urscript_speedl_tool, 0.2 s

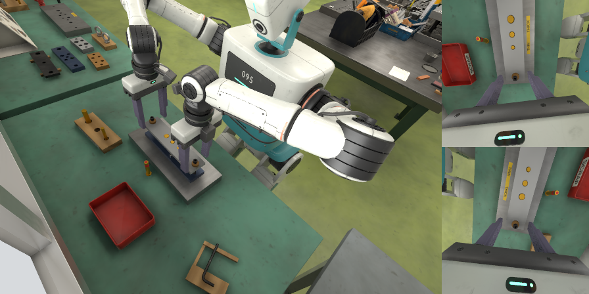R -156 539 553, 0 100 0, -67 0 -74, 72. L -8 538 397, -1 100 0, 67 0 74, 69. Base. Camera 647, 9 76 64, 99 -12 0

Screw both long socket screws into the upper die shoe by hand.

speedl(in_tool([-0.002, 0.000, -0.019, -0.02, 0.01, -1.79]), a=5) # right
rq_move(184) # right
speedl(in_tool([-0.001, 0.003, -0.013, -0.02, -0.02, -1.99]), a=5) # left
rq_move(183) # left
set_base([0.000, 0.000, 0.00])
